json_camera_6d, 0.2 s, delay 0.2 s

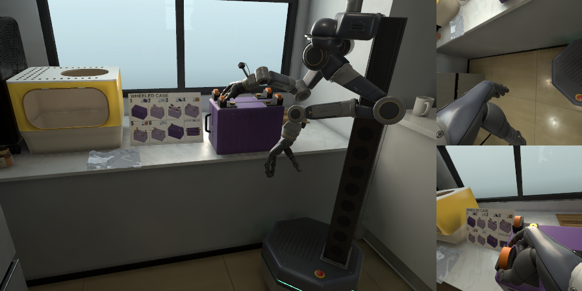R 25 -242 1536, -71 69 13, -24 -41 88, 36, tips 14 11 125, 15 80 126, 6 45 63, -10 42 56, -22 42 51. L 266 104 1199, 23 97 -5, 81 -21 -55, 96, tips 15 12 123, 21 -106 124, 4 -106 125, -13 -107 122, -28 -104 102. Base. Camera 1392, 3 -91 -41
{"right": {"position": [0.025, -0.242, 1.536], "rotation": [-0.661, -0.599, -0.452, -0.237, -0.405, 0.883], "gripper": 0.036, "thumb": [0.014, 0.011, 0.125], "index": [0.015, 0.080, 0.126], "middle": [0.006, 0.045, 0.063], "ring": [-0.010, 0.042, 0.056], "little": [-0.022, 0.042, 0.051]}, "left": {"position": [0.266, 0.104, 1.199], "rotation": [0.543, -0.087, 0.835, 0.809, -0.213, -0.548], "gripper": 0.096, "thumb": [0.015, 0.012, 0.123], "index": [0.021, -0.106, 0.124], "middle": [0.004, -0.106, 0.125], "ring": [-0.013, -0.107, 0.122], "little": [-0.028, -0.104, 0.102]}, "base": [0.000, 0.000, 0.000]}

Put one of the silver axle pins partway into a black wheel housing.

{"right": {"position": [0.030, -0.257, 1.531], "rotation": [-0.668, -0.591, -0.452, -0.237, -0.407, 0.882], "gripper": 0.044, "thumb": [0.014, 0.006, 0.125], "index": [0.015, 0.087, 0.126], "middle": [0.006, 0.044, 0.074], "ring": [-0.010, 0.040, 0.062], "little": [-0.021, 0.039, 0.059]}, "left": {"position": [0.266, 0.104, 1.198], "rotation": [0.543, -0.086, 0.835, 0.809, -0.214, -0.548], "gripper": 0.096, "thumb": [0.015, 0.012, 0.123], "index": [0.021, -0.106, 0.124], "middle": [0.004, -0.106, 0.125], "ring": [-0.013, -0.107, 0.122], "little": [-0.028, -0.104, 0.102]}, "base": [0.000, 0.000, 0.000]}
